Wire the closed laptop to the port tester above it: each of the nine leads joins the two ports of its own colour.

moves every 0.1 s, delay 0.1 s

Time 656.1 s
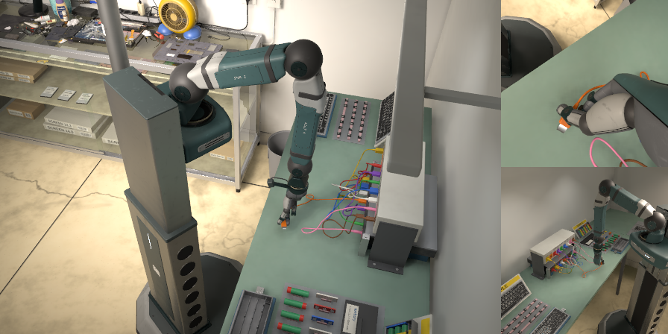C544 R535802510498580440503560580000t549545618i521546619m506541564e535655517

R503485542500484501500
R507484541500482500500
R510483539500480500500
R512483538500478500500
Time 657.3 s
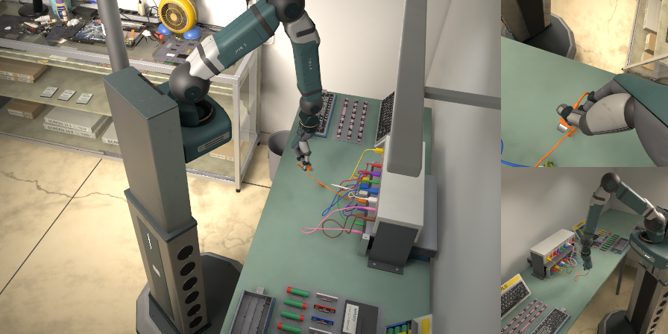C544 R558781555548580463437560549000t549545618i521546619m506541564e525638554

R535487518500480500500
R537489512500484500500
R538491508500487500500
R539493505500489499500
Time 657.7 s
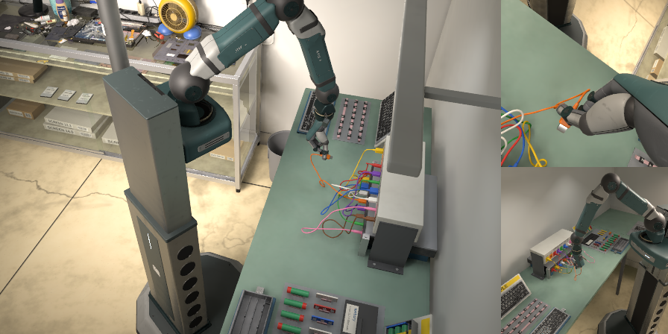C544 R576776562555580478426560529000t549545618i521546619m506541564e526640556

R539494503500491499500
R536495500500494500500
R532497498
R529499495500500499500
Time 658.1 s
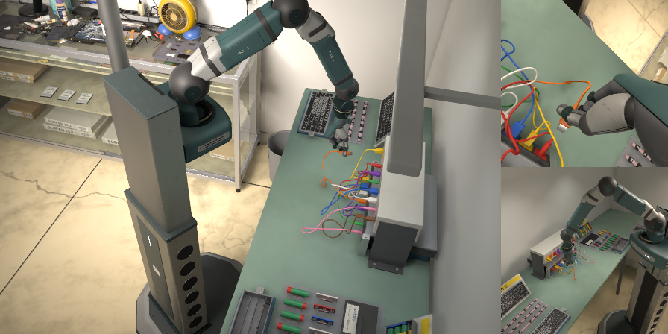C544 R589774562557580482423560524000t549545618i521546619m506541564e530645554

R526500494500502499500
R525500493500504499500
R525500493500504500500
R522501494500503500500
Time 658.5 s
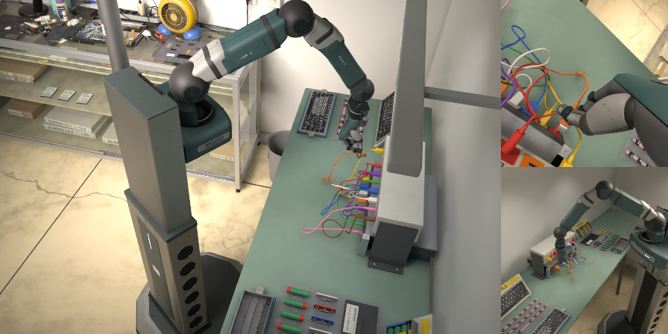C544 R601774559556580479425560528000t549545618i521546619m506541564e534651552

R519500495
R515499496500502499500
R510500497
R506500498
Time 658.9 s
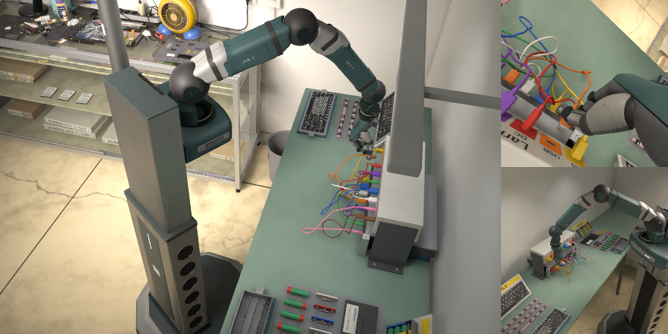C544 R607774558556580478426560529000t549545618i521546619m506541564e536655551

hold
hold
hold
R504500499500502500500
R507499498500503500500
